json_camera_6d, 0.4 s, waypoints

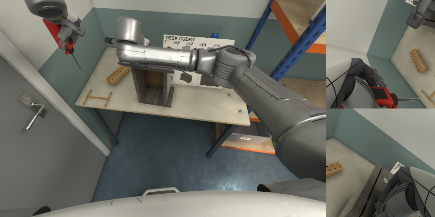R -104 -224 715, 0 55 83, 22 -81 54, 0, tips 19 46 122, 20 57 122, 7 47 71, -11 46 63. L -348 -244 551, -53 44 72, -13 80 -58, 36, tips 14 -24 134, 26 -76 136, 7 -75 135, -10 -74 131. Base. Head -5 56. Camera 1573, 0 -56 -83
{"right": {"position": [-0.104, -0.224, 0.715], "rotation": [-0.976, -0.183, 0.117, 0.217, -0.814, 0.538], "gripper": 0.000, "thumb": [0.019, 0.046, 0.122], "index": [0.020, 0.057, 0.122], "middle": [0.007, 0.047, 0.071], "ring": [-0.011, 0.046, 0.063]}, "left": {"position": [-0.348, -0.244, 0.551], "rotation": [0.839, 0.400, 0.370, -0.127, 0.804, -0.581], "gripper": 0.036, "thumb": [0.014, -0.024, 0.134], "index": [0.026, -0.076, 0.136], "middle": [0.007, -0.075, 0.135], "ring": [-0.010, -0.074, 0.131]}, "base": [0.000, 0.000, 0.000], "head": [-0.089, 0.976]}

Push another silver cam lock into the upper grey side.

{"right": {"position": [-0.099, -0.228, 0.706], "rotation": [-0.976, -0.180, 0.119, 0.216, -0.813, 0.541], "gripper": 0.000, "thumb": [0.018, 0.045, 0.121], "index": [0.019, 0.058, 0.122], "middle": [0.007, 0.049, 0.072], "ring": [-0.011, 0.045, 0.065]}, "left": {"position": [-0.348, -0.244, 0.550], "rotation": [0.837, 0.401, 0.371, -0.127, 0.804, -0.581], "gripper": 0.020, "thumb": [0.030, -0.075, 0.110], "index": [0.022, -0.044, 0.123], "middle": [0.006, -0.062, 0.130], "ring": [-0.010, -0.065, 0.128]}, "base": [0.000, 0.000, 0.000], "head": [-0.088, 0.976]}
